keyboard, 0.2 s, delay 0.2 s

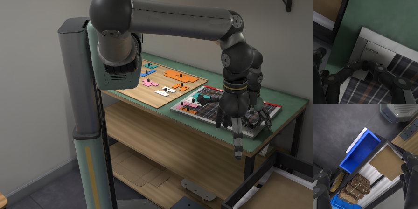R 180 534 775, 0 100 0, -3 0 100, 126, tips 0 -75 145, 23 74 147, 0 74 147, -23 74 147. L 391 833 1300, 5 100 -3, -94 6 34, 7, tips 0 12 145, 23 -77 145, 0 -12 147, -23 -77 145. Base. Camera 873, -2 48 88, 100 5 0

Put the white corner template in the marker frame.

L> z3 thumb 0 1 0 middle 0 -1 0
